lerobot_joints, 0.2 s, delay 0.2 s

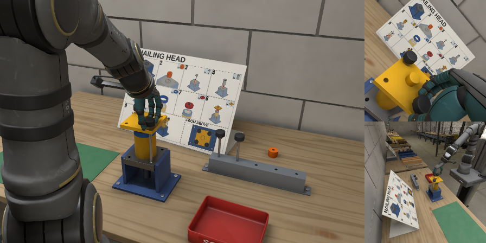R joints -29 -2 -16 125 -25 23 36, 460 79 221, -1 0 -100, 100 -5 -1, 31, tips 13 17 104, 20 61 105, 6 61 105. Torso joints 568. Base. Camera -174 -268 605, 82 33 -47, 38 -92 0
{"j1.pos": -29.2, "j2.pos": -1.8, "j3.pos": -15.8, "j4.pos": 125.0, "j5.pos": -24.8, "j6.pos": 23.5, "j7.pos": 35.8, "grip.pos": 39, "thumb_x.pos": 13.0, "thumb_y.pos": 17.5, "thumb_z.pos": 104.4, "index_x.pos": 20.4, "index_y.pos": 61.1, "index_z.pos": 105.0, "middle_x.pos": 5.7, "middle_y.pos": 61.1, "middle_z.pos": 105.3, "t1.pos": 568.1, "forward.pos": 0.0, "left.pos": 0.0, "turn_left.pos": 0.0}

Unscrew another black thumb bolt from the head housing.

{"j1.pos": -33.3, "j2.pos": 9.0, "j3.pos": -9.2, "j4.pos": 112.5, "j5.pos": -42.7, "j6.pos": 55.4, "j7.pos": 97.6, "grip.pos": 38, "thumb_x.pos": 12.8, "thumb_y.pos": 17.3, "thumb_z.pos": 104.5, "index_x.pos": 20.4, "index_y.pos": 61.2, "index_z.pos": 105.0, "middle_x.pos": 5.6, "middle_y.pos": 60.8, "middle_z.pos": 105.2, "t1.pos": 568.1, "forward.pos": 0.0, "left.pos": 0.0, "turn_left.pos": 0.0}
